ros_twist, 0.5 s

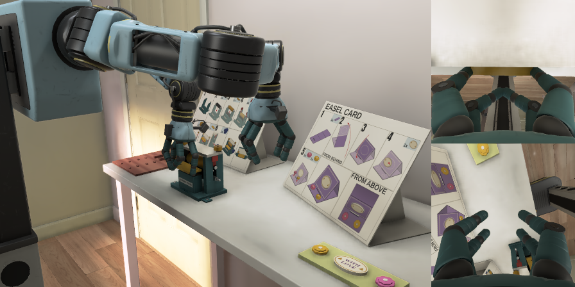R 413 -311 185, 0 0 -100, -93 36 -1, 48, tips 18 -32 131, 19 32 131, -19 32 131, -19 -32 131. L 358 -1 89, -16 1 -99, 0 -100 -1, 90, tips 19 50 130, 19 -56 131, -19 -5 124, -19 5 124. Base. Camera -228 -994 479, 57 78 -27, 80 -60 -3

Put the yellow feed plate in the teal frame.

right_twist: {linear: {x: 0.000, y: 0.000, z: 0.000}, angular: {x: 0.00, y: 0.00, z: 0.00}}
right_gripper: {position: 0.049}
right_thumb: {thumb_x: 0.000, thumb_y: 0.000, thumb_z: 0.000}
right_index: {index_x: 0.000, index_y: 0.000, index_z: 0.000}
right_middle: {middle_x: 0.000, middle_y: 0.000, middle_z: 0.000}
right_ring: {ring_x: 0.000, ring_y: 0.000, ring_z: 0.000}
left_twist: {linear: {x: 0.018, y: -0.001, z: -0.010}, angular: {x: 0.00, y: -0.02, z: 0.00}}
left_gripper: {position: 0.075}
left_thumb: {thumb_x: 0.000, thumb_y: 0.000, thumb_z: 0.000}
left_index: {index_x: 0.000, index_y: 0.002, index_z: 0.000}
left_middle: {middle_x: 0.000, middle_y: 0.000, middle_z: 0.000}
left_ring: {ring_x: 0.000, ring_y: 0.000, ring_z: 0.000}
cmd_vel: {linear: {x: 0.000, y: 0.000}, angular: {z: 0.000}}
